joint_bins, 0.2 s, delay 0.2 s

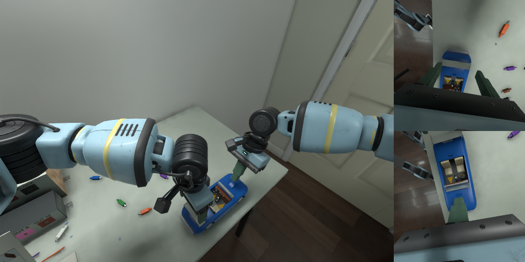R joints 108 33 -105 89 109 -68 -79, 488 -123 89, -21 28 -94, 79 61 1, 0. L joints 105 16 -98 108 -99 82 37, 393 13 96, 1 0 -100, 82 57 1, 80. Torso joints 453. Base. Head 0 42. Camera 169 0 575, 74 0 -67, 0 -100 0

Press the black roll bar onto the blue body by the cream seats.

128 128 128 128 128 128 128 2 131 143 128 118 131 126 52 184 128 128 128 128 128 128
